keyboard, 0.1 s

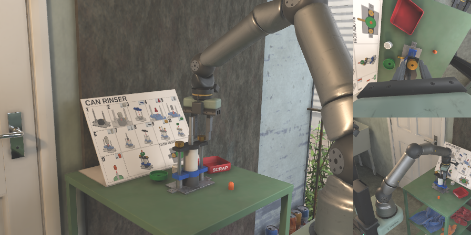R 81 293 1125, 0 100 0, 89 0 -45, 36. Camera 450, 0 20 98, 100 -1 0

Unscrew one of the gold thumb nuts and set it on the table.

> e12
